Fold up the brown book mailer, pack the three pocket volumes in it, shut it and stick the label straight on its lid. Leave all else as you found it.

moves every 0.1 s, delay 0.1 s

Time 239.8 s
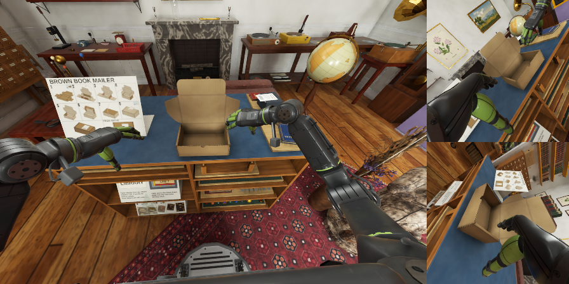C547 R532603369497590544404485525096t516488623i521601626m504606625r488607622l472604602e595598291 L430589327515594531458534416096t515512623i521394624m504394626r487393621l472396602e378597241 E496547

R520496495489512508500
R520496494489512508500
R520496494489512507500
R519496495489512507500
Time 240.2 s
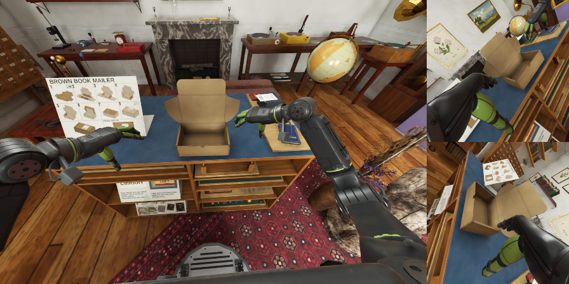C547 R540601366493595530413480544096t516488623i521601626m504606625r488607622l472604602e598598288 L430589327515594531458534416096t515512623i521394624m504394626r487393621l472396602e378597241 E496547

R520496495489512507500
R520496495489511508500
R520496495490511507500
R514498496493508505500
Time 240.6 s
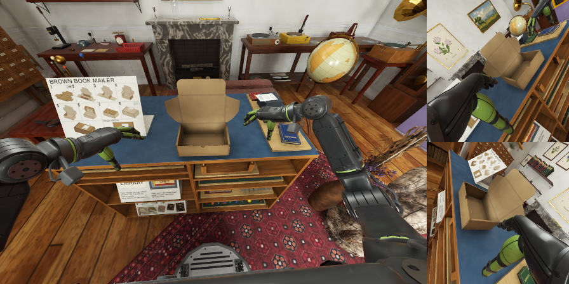C547 R548599364486598516424479562096t516488623i521601626m504606625r488607622l472604602e602597285 L430589327515594531458534416096t515512623i521394624m504394626r487393621l472396602e378597241 E496547

R506500497496504502500
hold
hold
hold
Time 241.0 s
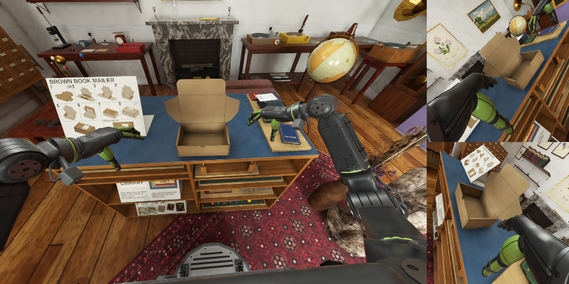C547 R550599363484598513427480565096t516488623i521601626m504606625r488607622l472604602e603596285 L430589327515594531458534416096t515512623i521394624m504394626r487393621l472396602e378597241 E496547

hold
hold
R499501500
hold
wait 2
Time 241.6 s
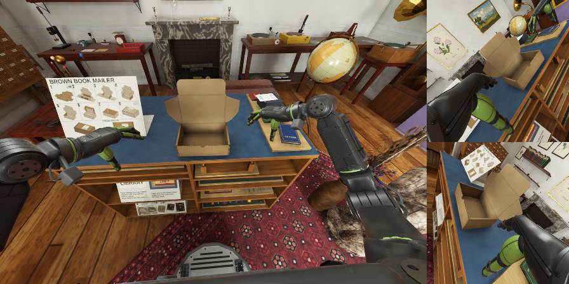C547 R549599363485598513427480565096t516488623i521601626m504606625r488607622l472604602e602596285 L430589327515594531458534416096t515512623i521394624m504394626r487393621l472396602e378597241 E496547

E495500
E476500
E446500
E418500
E405500
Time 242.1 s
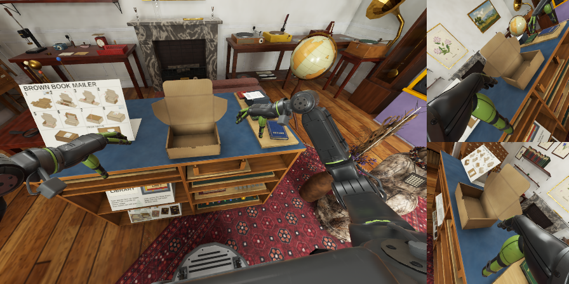C547 R526599370482598511417479551096t516488623i521601626m504606625r488607622l472604602e592596302 L414589313509594533473534410096t515512623i521394624m504394626r487393621l472396602e379597220 E486547

E415500
E444500
hold
hold
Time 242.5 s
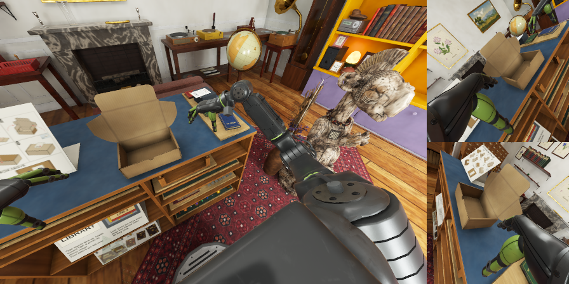C547 R485599372480598505405479525096t516488623i521601626m504606625r488607622l472604602e568596326 L395589286499594534500534406096t515512623i521394624m504394626r487393621l472396602e388597186 E469547

hold
hold
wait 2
R520501490500501499500
R539502480500502498500
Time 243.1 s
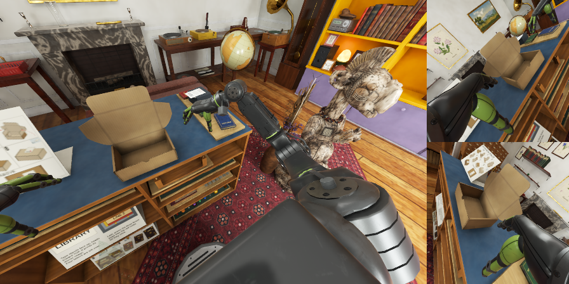C547 R484599372480598505405480524096t516488623i521601626m504606625r488607622l472604602e570596326 L394589285499594534501534406096t515512623i521394624m504394626r487393621l472396602e388597184 E469547

R548502476499502497500
R548502476498501497500
R547503477498501497500e541491475
R546503477499502497500e538492471
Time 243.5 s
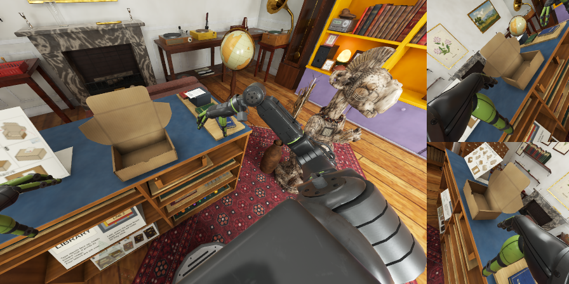C547 R503599362484599504405483527096t516488623i521601626m504606625r488607622l472604602e588594315 L394589285499594534501534406096t515512623i521394624m504394626r487393621l472396602e388597184 E469547

R546503476499502496500e534494469
R547503476498502496500e527500467
R547503476498502497500e519507465
R547502476499501497500e513512464
